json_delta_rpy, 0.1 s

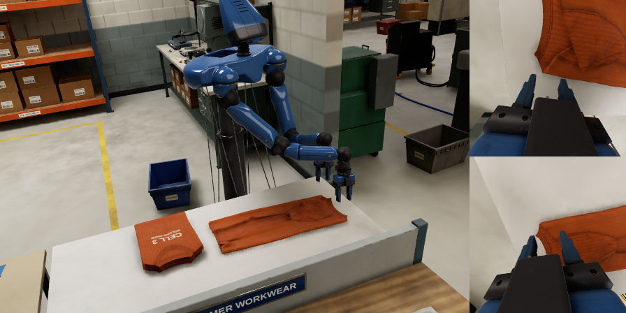R 690 -109 937, 11 -16 -98, -56 -83 7, 48. L 511 11 936, 4 -14 -99, -56 -83 9, 47. Base. Camera 1382 -1648 2022, -60 66 -45, 77 64 -8

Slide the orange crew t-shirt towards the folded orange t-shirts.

{"right": {"position": {"x": -0.3, "y": -0.1, "z": -9.5}}, "left": {"position": {"x": 0.1, "y": -0.1, "z": -9.5}}}
